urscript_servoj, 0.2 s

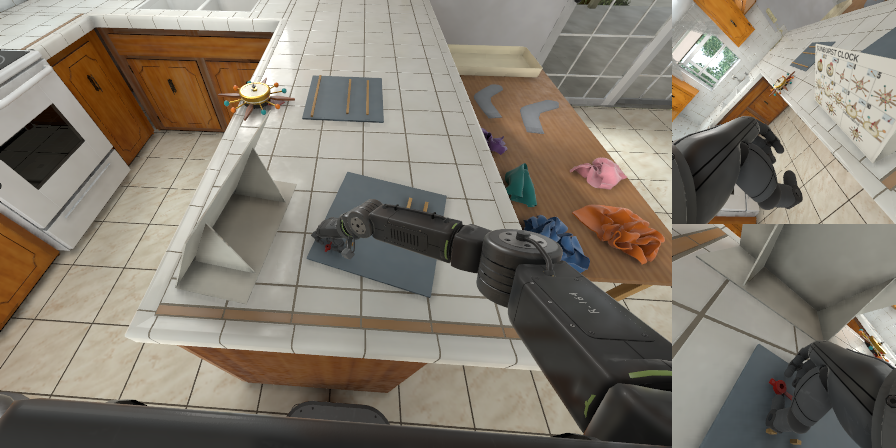R joints 59 11 -94 61 78 -31 -17, 537 53 11, 0 0 -100, 43 90 0, 15, tips 14 20 91, 14 59 91, 5 37 62, -8 34 56, -18 33 50. L joints 51 120 -58 108 115 -44 -14, 359 542 356, 1 0 -100, -100 3 -1, 15, tips 14 -20 90, 14 -59 92, 5 -37 62, -8 -33 55, -18 -33 50. Torso joints 933. Base. Head 4 53. Camera 127 7 674, 59 4 -80, 6 -100 0
servoj([1.0268, 0.1984, -1.6380, 1.0576, 1.3552, -0.5408, -0.2917]) # right
rq_move(206) # right
set_thumb([0.014, 0.020, 0.091]) # right
set_index([0.014, 0.059, 0.091]) # right
set_middle([0.005, 0.037, 0.062]) # right
set_ring([-0.008, 0.034, 0.056]) # right
set_little([-0.018, 0.033, 0.050]) # right
servoj([0.8814, 2.1017, -1.0114, 1.8901, 2.0139, -0.7749, -0.2429]) # left
rq_move(207) # left
set_thumb([0.014, -0.020, 0.090]) # left
set_index([0.014, -0.059, 0.092]) # left
set_middle([0.005, -0.037, 0.062]) # left
set_ring([-0.008, -0.033, 0.055]) # left
set_little([-0.018, -0.033, 0.050]) # left
set_torso([0.933])
set_base([0.000, 0.000, 0.0000])
set_head([0.0632, 0.9312])

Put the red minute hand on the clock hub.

servoj([1.0242, 0.1954, -1.6381, 1.0505, 1.3554, -0.5375, -0.2951]) # right
rq_move(207) # right
set_ring([-0.009, 0.033, 0.056]) # right
servoj([0.8806, 2.1006, -1.0104, 1.8894, 2.0134, -0.7754, -0.2423]) # left
rq_move(206) # left
set_thumb([0.015, -0.020, 0.091]) # left
